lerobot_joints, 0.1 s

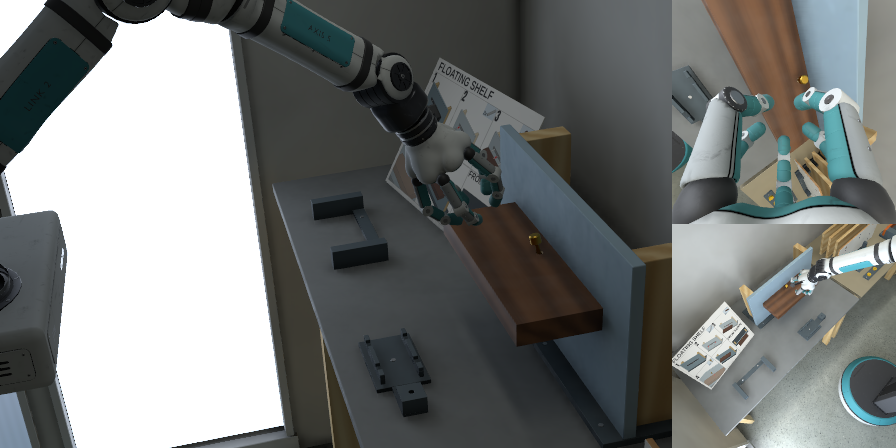R joints -21 44 84 -25 25 113, 766 222 294, 51 0 -86, 27 -95 15, 50, tips 0 -33 147, 31 -10 147, 19 27 146, -19 27 146, -31 -10 146. Torso joints 899. Base. Camera 364 -1113 1002, 12 88 -46, 98 -18 -9
{"j1.pos": -20.8, "j2.pos": 44.1, "j3.pos": 84.2, "j4.pos": -25.2, "j5.pos": 24.5, "j6.pos": 113.4, "grip.pos": 32, "thumb_x.pos": 0.0, "thumb_y.pos": -32.7, "thumb_z.pos": 146.6, "index_x.pos": 31.4, "index_y.pos": -10.1, "index_z.pos": 146.6, "middle_x.pos": 19.1, "middle_y.pos": 27.1, "middle_z.pos": 146.3, "ring_x.pos": -19.4, "ring_y.pos": 26.8, "ring_z.pos": 146.4, "little_x.pos": -31.5, "little_y.pos": -10.1, "little_z.pos": 146.2, "t1.pos": 898.8, "forward.pos": 0.0, "left.pos": 0.0, "turn_left.pos": 0.0}

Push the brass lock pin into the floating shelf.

{"j1.pos": -20.7, "j2.pos": 44.9, "j3.pos": 83.1, "j4.pos": -24.8, "j5.pos": 24.8, "j6.pos": 112.9, "grip.pos": 32, "thumb_x.pos": 0.0, "thumb_y.pos": -32.1, "thumb_z.pos": 146.8, "index_x.pos": 30.9, "index_y.pos": -10.1, "index_z.pos": 146.6, "middle_x.pos": 19.0, "middle_y.pos": 26.8, "middle_z.pos": 145.4, "ring_x.pos": -19.6, "ring_y.pos": 26.9, "ring_z.pos": 146.3, "little_x.pos": -31.6, "little_y.pos": -10.1, "little_z.pos": 146.1, "t1.pos": 898.7, "forward.pos": 0.0, "left.pos": 0.1, "turn_left.pos": 0.0}
